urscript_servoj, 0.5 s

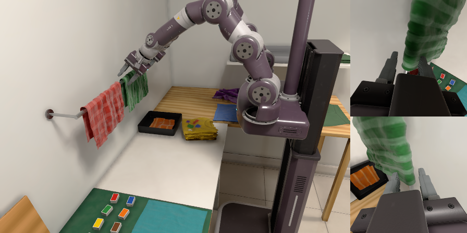R joints -14 33 -10 99 -38 17 -42, 636 -83 1212, 70 -1 -71, 71 -1 70, 42. L joints -9 26 4 93 -25 14 -59, 637 121 1210, 70 -1 -71, -71 0 -70, 46. Torso joints 799. Base. Camera 128 1053 1565, 26 -84 -48, -96 -27 -5
servoj([-0.2530, 0.5839, -0.1775, 1.7292, -0.6648, 0.3020, -0.7361]) # right
rq_move(141) # right
servoj([-0.1579, 0.4455, 0.0650, 1.6302, -0.4427, 0.2477, -1.0318]) # left
rq_move(131) # left
set_torso([0.799])
set_base([0.000, 0.000, 0.0000])

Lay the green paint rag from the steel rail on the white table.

servoj([-0.2472, 0.6256, -0.1726, 1.6914, -0.6671, 0.2943, -0.7366]) # right
servoj([-0.1549, 0.4904, 0.0662, 1.5921, -0.4370, 0.2409, -1.0364]) # left
rq_move(139) # left
set_base([0.000, 0.000, -0.0002])
